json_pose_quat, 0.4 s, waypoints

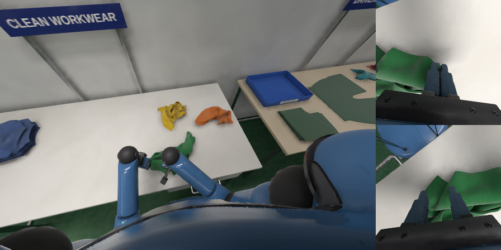R 331 13 879, 7 0 -100, 38 92 3, 41. L 376 163 886, 10 -7 -99, 43 90 -1, 7. Base. Head -12 55. Camera 101 -15 1617, 56 -12 -82, -21 -98 0
{"right": {"position": [0.331, 0.013, 0.879], "rotation": [0.032, 0.197, 0.980, 0.009], "gripper": 0.041}, "left": {"position": [0.376, 0.163, 0.886], "rotation": [0.058, 0.221, 0.973, -0.020], "gripper": 0.007}, "base": [0.000, 0.000, 0.000], "head": [-0.211, 0.961]}

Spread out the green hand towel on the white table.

{"right": {"position": [0.329, 0.009, 0.872], "rotation": [0.023, 0.058, 0.998, 0.005]}, "left": {"position": [0.376, 0.163, 0.887], "rotation": [0.059, 0.219, 0.974, -0.020], "gripper": 0.004}}
